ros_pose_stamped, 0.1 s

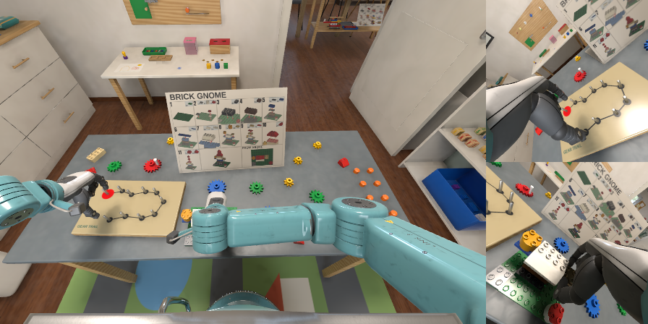R 369 75 77, 0 0 -100, 100 -1 0, 16, tips 17 25 107, 18 67 108, 7 45 63. L 390 398 144, 0 1 -100, -99 -15 0, 49, tips 15 -3 124, 16 -90 125, 6 -43 74. Base. Head 0 52. Camera 139 0 630, 62 0 -78, 0 -100 0
right_pose: {position: {x: 0.3694, y: 0.0747, z: 0.0767}, orientation: {x: 0.711, y: 0.704, z: 0.002, w: 0.001}}
right_gripper: {position: 0.0164}
right_thumb: {thumb_x: 0.0172, thumb_y: 0.0249, thumb_z: 0.1066}
right_index: {index_x: 0.0175, index_y: 0.0672, index_z: 0.1075}
right_middle: {middle_x: 0.0065, middle_y: 0.0454, middle_z: 0.0629}
left_pose: {position: {x: 0.3900, y: 0.3982, z: 0.1439}, orientation: {x: -0.757, y: 0.654, z: 0.002, w: 0.002}}
left_gripper: {position: 0.0488}
left_thumb: {thumb_x: 0.0151, thumb_y: -0.0030, thumb_z: 0.1243}
left_index: {index_x: 0.0156, index_y: -0.0903, index_z: 0.1252}
left_middle: {middle_x: 0.0061, middle_y: -0.0433, middle_z: 0.0737}
base: {forward: 0.0000, left: 0.0000, turn_left: 0.000}
head: {pan: 0.000, tilt: 0.901}

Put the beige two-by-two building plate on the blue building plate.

right_pose: {position: {x: 0.3694, y: 0.0742, z: 0.0788}, orientation: {x: 0.711, y: 0.704, z: 0.001, w: 0.001}}
right_gripper: {position: 0.0010}
right_thumb: {thumb_x: 0.0170, thumb_y: 0.0287, thumb_z: 0.1054}
right_index: {index_x: 0.0184, index_y: 0.0611, index_z: 0.1054}
right_middle: {middle_x: 0.0065, middle_y: 0.0455, middle_z: 0.0628}
left_pose: {position: {x: 0.3901, y: 0.3985, z: 0.1437}, orientation: {x: -0.757, y: 0.654, z: 0.002, w: 0.002}}
left_gripper: {position: 0.0490}
left_index: {index_x: 0.0156, index_y: -0.0907, index_z: 0.1251}
left_middle: {middle_x: 0.0061, middle_y: -0.0433, middle_z: 0.0738}
